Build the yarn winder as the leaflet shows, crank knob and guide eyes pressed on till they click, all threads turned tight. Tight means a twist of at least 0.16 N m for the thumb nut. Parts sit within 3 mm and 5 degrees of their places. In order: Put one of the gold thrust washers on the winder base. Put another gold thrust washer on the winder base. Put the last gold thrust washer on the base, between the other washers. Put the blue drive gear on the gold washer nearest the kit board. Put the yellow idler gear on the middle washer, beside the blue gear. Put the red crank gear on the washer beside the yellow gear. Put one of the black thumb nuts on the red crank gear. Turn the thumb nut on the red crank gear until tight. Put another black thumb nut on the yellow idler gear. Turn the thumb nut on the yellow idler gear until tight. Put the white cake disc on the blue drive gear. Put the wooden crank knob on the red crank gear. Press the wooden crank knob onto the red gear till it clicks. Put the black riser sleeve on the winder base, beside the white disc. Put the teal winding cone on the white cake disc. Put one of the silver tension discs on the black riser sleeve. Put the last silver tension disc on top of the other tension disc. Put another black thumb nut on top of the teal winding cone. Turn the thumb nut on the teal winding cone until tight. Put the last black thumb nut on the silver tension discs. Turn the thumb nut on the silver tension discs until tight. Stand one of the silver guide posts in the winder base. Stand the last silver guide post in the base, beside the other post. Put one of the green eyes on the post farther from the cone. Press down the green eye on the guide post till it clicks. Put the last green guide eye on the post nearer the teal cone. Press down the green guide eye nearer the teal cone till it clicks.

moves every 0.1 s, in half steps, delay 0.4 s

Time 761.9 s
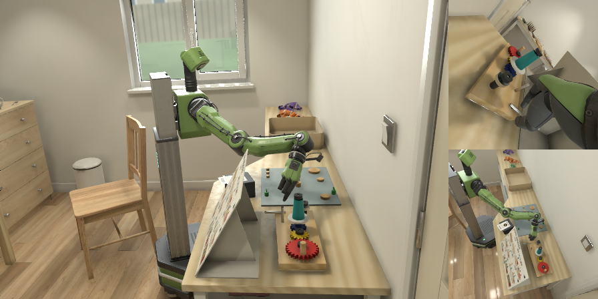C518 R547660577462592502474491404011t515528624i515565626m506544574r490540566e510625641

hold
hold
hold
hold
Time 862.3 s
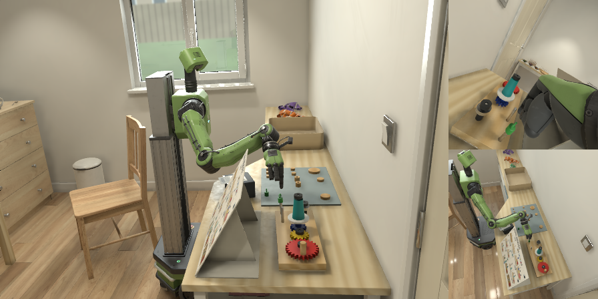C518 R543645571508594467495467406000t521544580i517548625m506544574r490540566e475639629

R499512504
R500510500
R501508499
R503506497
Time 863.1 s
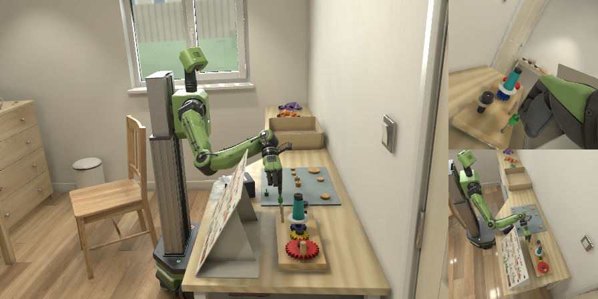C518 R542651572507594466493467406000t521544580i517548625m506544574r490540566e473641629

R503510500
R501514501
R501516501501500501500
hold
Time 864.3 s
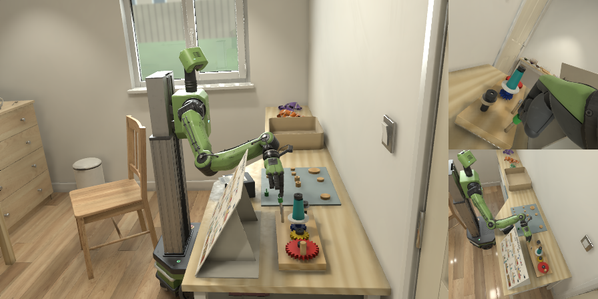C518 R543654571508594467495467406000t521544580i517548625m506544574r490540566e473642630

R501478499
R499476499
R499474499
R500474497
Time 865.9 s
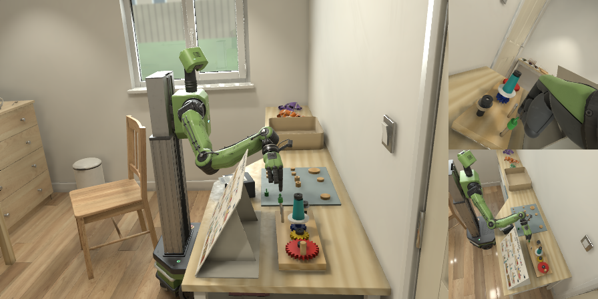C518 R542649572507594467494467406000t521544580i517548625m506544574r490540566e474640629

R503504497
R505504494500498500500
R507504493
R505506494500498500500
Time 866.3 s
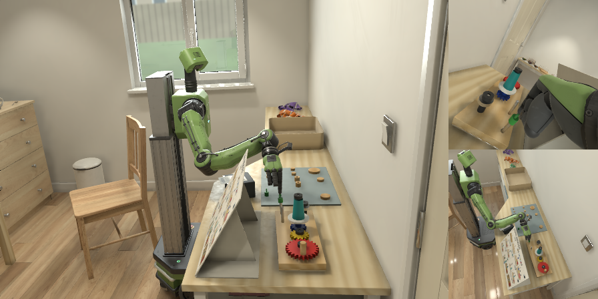C518 R542651572507594466493467406000t521544580i517548625m506544574r490540566e473641629

R504508498500498500500
R503510500
R501514501
R500516500
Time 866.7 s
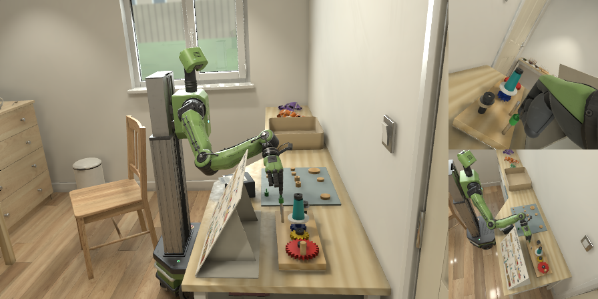C518 R543652571507594467494467406000t521544580i517548625m506544574r490540566e473641629

R500516500
hold
hold
hold
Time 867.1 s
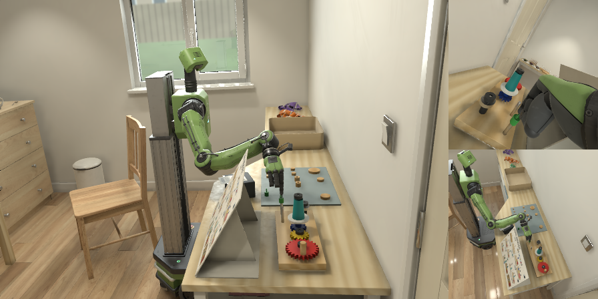C518 R543652571508594466495467406000t521544580i517548625m506544574r490540566e473642630

hold
R500494500
R500488500
R500482500
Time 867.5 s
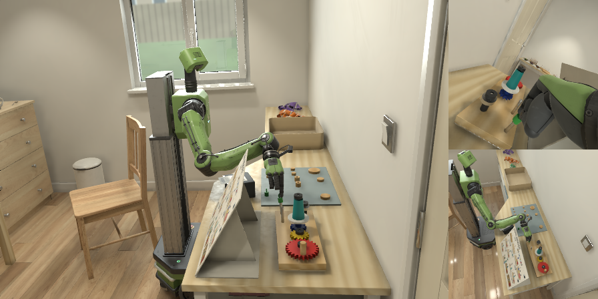C518 R543654571508594467495467406000t521544580i517548625m506544574r490540566e473642630

R500482500
R500480500
R500476500
R500472500
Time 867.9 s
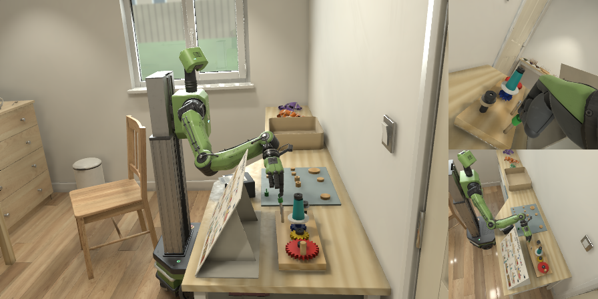C518 R543653571508594467495467406000t521544580i517548625m506544574r490540566e473642630

R500472497
R500482497
hold
hold
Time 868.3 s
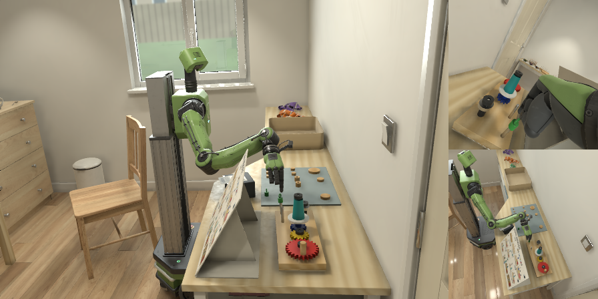C518 R543647571508594467495467406000t521544580i517548625m506544574r490540566e475640629

hold
R500514500
R501526499
R504532498
R504528498500498500500
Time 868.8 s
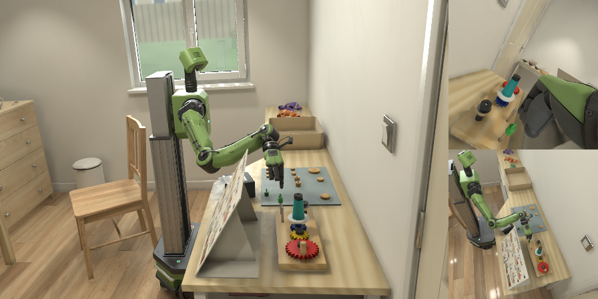C518 R543645570508594467495467406000t521544580i517548625m506544574r490540566e475639629

R501524501
R500518500
R499514501
R499510501
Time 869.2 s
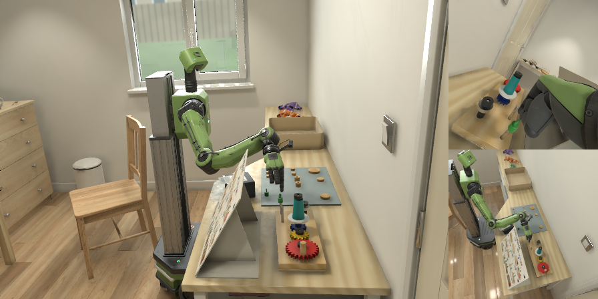C518 R543649570508594467495467406000t521544580i517548625m506544574r490540566e474640629

R497508503
R497508503500502500500
R497508503
R499508501
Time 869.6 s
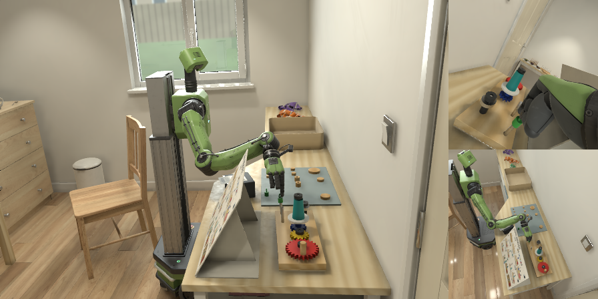C518 R543653570508594467496467406000t521544580i517548625m506544574r490540566e473642630

R499508501
R499510501
R500510500i500499500
hold
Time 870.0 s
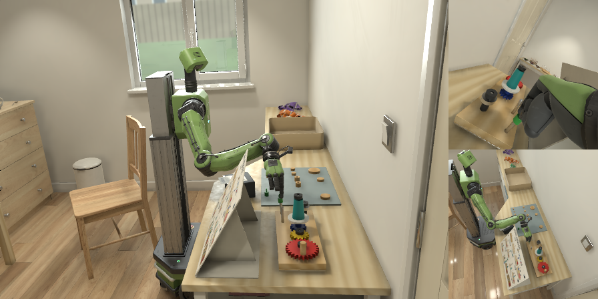C518 R543655570508594467495467406000t521544580i517548625m506544574r490540566e472642630

hold
R500514500
R500518500i500498499
R499522499
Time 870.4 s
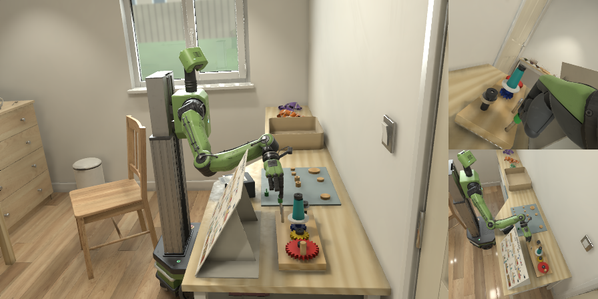C518 R543655571508594466495467406000t521544580i517549625m506544574r490540566e472643630

R499524499501500501500
R499528499i500500501
R499530499
R500530497
Ri501494498
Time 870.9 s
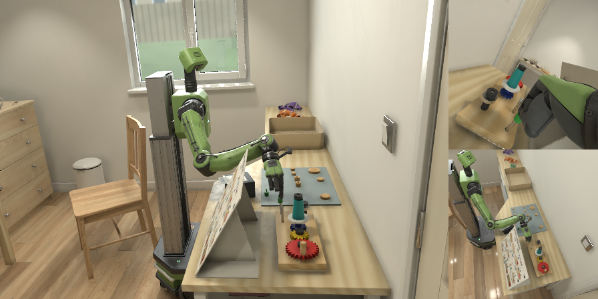C518 R543656571509594466495466406000t521544580i517550625m506544574r490540566e472643630

R498530496i501493498
Ri501493498
Ri501494498
hold
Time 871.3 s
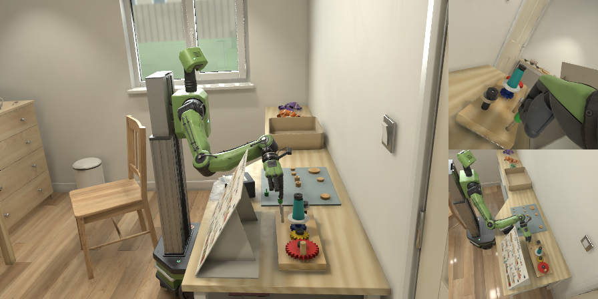C518 R543656571509593465495466406000t521544580i517552626m506544574r490540566e471643630

Ri501494498
R500526497
R500524497
R500520497
R500516497i500494498
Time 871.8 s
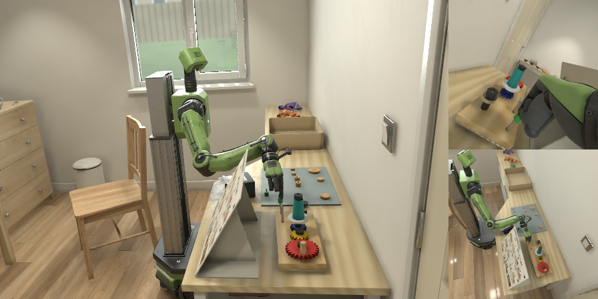C518 R543656571509593465495466406000t521544580i517549625m506544574r490540566e471643630

R500512500
R500510500
R501508499
R503506497
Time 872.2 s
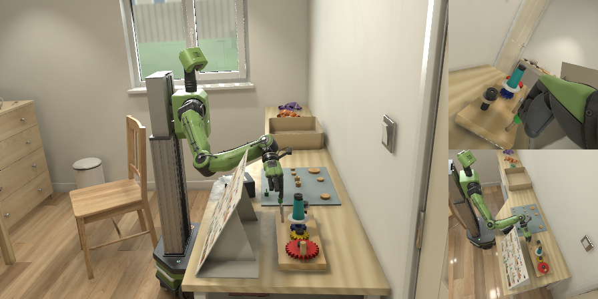C518 R543656571509594466495466406000t521544580i518548625m506544574r490540566e472643630

R504506496501498501500
R505506494
R505504494i500497499
R504502496500498500500
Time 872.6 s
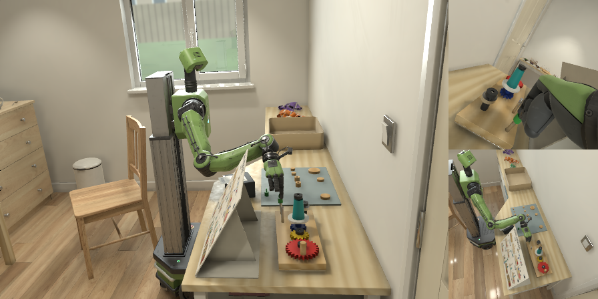C518 R543656570508594466495467406000t521544580i517547624m506544574r490540566e472643630

R503500497i500499500
R503496497
R503494497
R503492497500498500500
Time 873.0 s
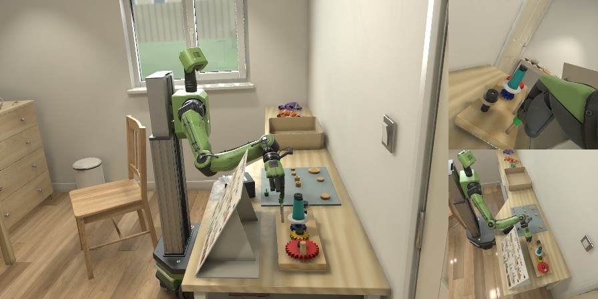C518 R544656569508594467496467406000t521544580i518545624m506544574r490540566e473643630

R504490498i500501500
R503488497500498500500
R501486499i500502501
R500484500i499504501
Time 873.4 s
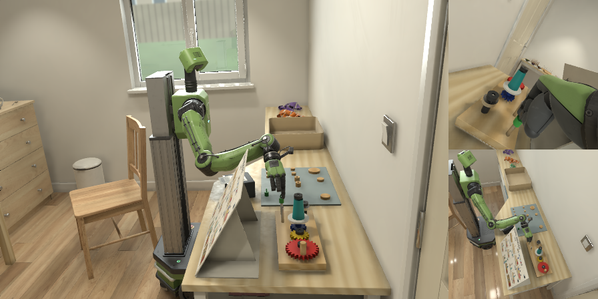C518 R544655569508594467497467406000t521544580i518545623m506544574r490540566e473642630

R499478501i500502501
R496474504500502500500i500502501
R495470506
R495470506500502500500
